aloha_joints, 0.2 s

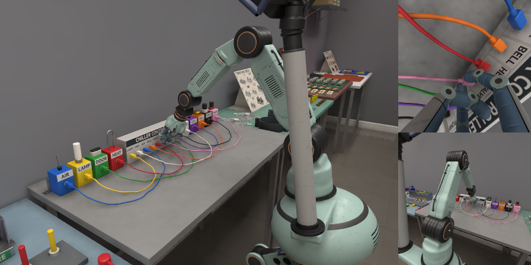R joints 0 17 109 4 12 -6, 565 0 862, 51 1 -86, 86 3 51, 18, tips 0 28 101, 12 0 142, -11 0 142. Torso joints 149. Base. Camera -253 933 1354, 53 -77 -34, -82 -57 1
[0.007, 0.299, 1.900, 0.078, 0.204, -0.108, 0.13, 0.000, 0.028, 0.101, 0.012, 0.000, 0.142, -0.011, 0.000, 0.142, 0.149, 0.000, 0.000, 0.000]

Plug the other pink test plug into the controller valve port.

[0.006, 0.309, 1.887, 0.074, 0.205, -0.103, 0.03, 0.000, 0.028, 0.101, -0.008, 0.000, 0.132, 0.008, 0.001, 0.132, 0.149, 0.000, 0.000, 0.000]
